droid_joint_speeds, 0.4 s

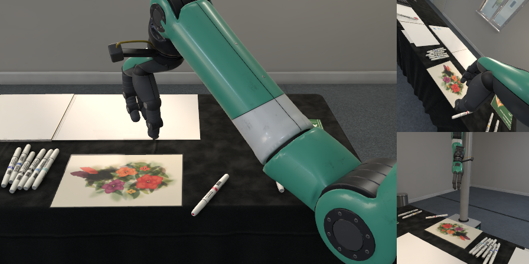R joints -40 29 91 -8 -85 11, 623 439 989, 0 -1 -100, 90 45 -1, 53, tips 21 20 153, 30 93 155, 6 93 155. Camera -99 350 1388, 86 -1 -51, -1 -100 0

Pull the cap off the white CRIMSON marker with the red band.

[0.39, 0.01, -0.36, 0.59, 0.35, -0.87, 0.73, 0.000, 0.018, 0.000, 0.000, -0.011, 0.000, 0.000, -0.011, 0.000]
